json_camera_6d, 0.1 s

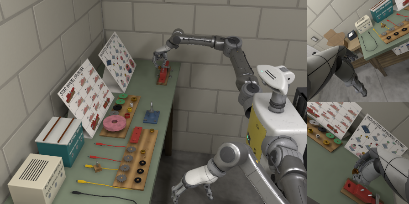R 43 -237 2121, -1 86 50, -100 -5 8, 14, tips 16 36 134, 25 68 135, 7 64 135, -11 46 60. L 138 327 1131, 1 85 53, 100 -1 1, 104, tips 9 10 133, 25 -112 135, 7 -113 135, -11 -113 131. Base. Camera 1083, 0 -85 -53
{"right": {"position": [0.043, -0.237, 2.121], "rotation": [-0.094, 0.501, -0.860, -0.996, -0.054, 0.077], "gripper": 0.014, "thumb": [0.016, 0.036, 0.134], "index": [0.025, 0.068, 0.135], "middle": [0.007, 0.064, 0.135], "ring": [-0.011, 0.046, 0.060]}, "left": {"position": [0.138, 0.327, 1.131], "rotation": [-0.017, -0.535, 0.845, 1.000, -0.014, 0.012], "gripper": 0.104, "thumb": [0.009, 0.010, 0.133], "index": [0.025, -0.112, 0.135], "middle": [0.007, -0.113, 0.135], "ring": [-0.011, -0.113, 0.131]}, "base": [0.000, 0.000, 0.000]}

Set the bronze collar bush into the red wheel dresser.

{"right": {"position": [0.052, -0.239, 2.152], "rotation": [-0.153, 0.503, -0.850, -0.988, -0.093, 0.122], "gripper": 0.000, "thumb": [0.016, 0.046, 0.131], "index": [0.024, 0.059, 0.133], "middle": [0.007, 0.062, 0.135], "ring": [-0.011, 0.046, 0.061]}, "left": {"position": [0.138, 0.327, 1.131], "rotation": [-0.017, -0.534, 0.845, 1.000, -0.013, 0.012], "gripper": 0.104, "thumb": [0.009, 0.010, 0.133], "index": [0.025, -0.112, 0.135], "middle": [0.007, -0.113, 0.135], "ring": [-0.011, -0.113, 0.131]}, "base": [0.000, 0.000, 0.000]}
